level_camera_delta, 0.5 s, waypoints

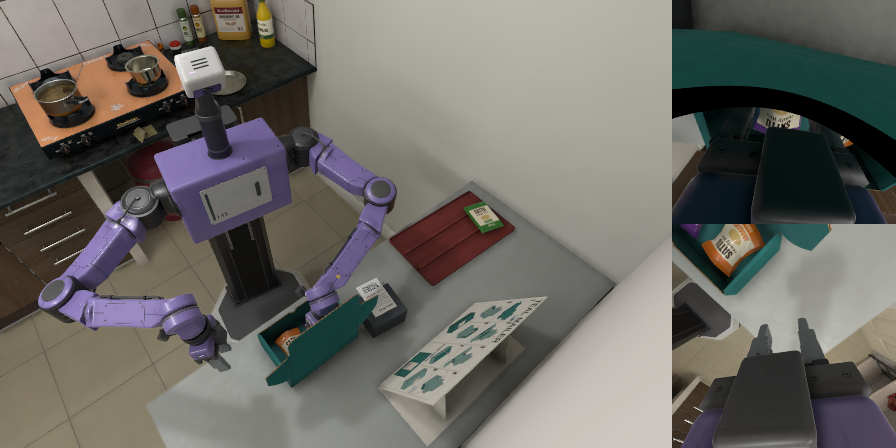R -283 1011 380, 25 96 -9, 14 -13 -98, 40. L -42 1187 532, 0 100 0, -79 0 -62, 76. Base. Camera 1215, 0 78 62, 100 1 0

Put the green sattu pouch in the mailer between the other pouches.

R500500500 L500498501499500500500 B500500500
